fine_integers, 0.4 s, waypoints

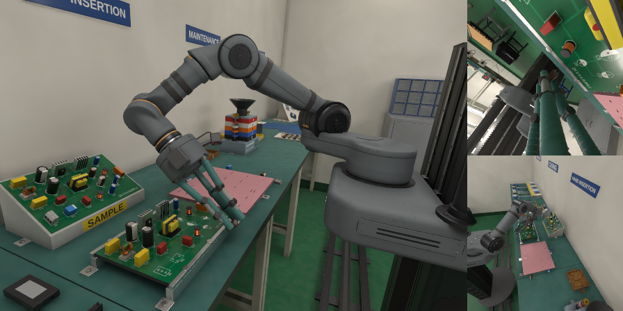R 333 204 67, -74 -1 -67, 67 -2 -74, 19. Base. Camera 152 669 353, 36 -89 -28, -92 -39 5
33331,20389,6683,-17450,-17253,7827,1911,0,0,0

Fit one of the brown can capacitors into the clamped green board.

34463,20535,5484,-17645,-17505,7305,1603,-2,-6,-1
